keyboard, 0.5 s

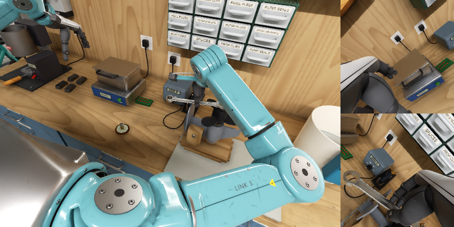R 110 396 489, 0 100 -1, 25 1 97, 13, tips 14 30 125, 21 57 125, 4 59 125. L -342 301 647, 0 100 0, -29 0 -96, 96, tips 15 12 123, 21 -106 124, 4 -106 125. Base. Camera 643, 2 69 72, 100 -4 0

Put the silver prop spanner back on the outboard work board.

R> a4 f1 s10 q7 x13 thumb 1 0 0 index 0 -1 -1
